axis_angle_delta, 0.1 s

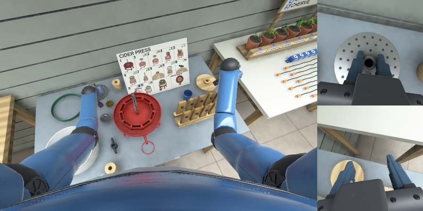R 649 -436 191, 41 -49 -77, -77 -64 0, 65. L 686 385 21, 60 19 -78, 29 -96 0, 28. Base. Camera 96 -2 870, 48 -2 -88, -3 -100 0

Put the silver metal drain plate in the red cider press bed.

right position: 0.0 0.0 0.0
left position: -0.1 -0.2 1.3; rotation: 0.08 1.00 0.00 0.1; gripper: 0.1
base: 0.0 0.0 0.0
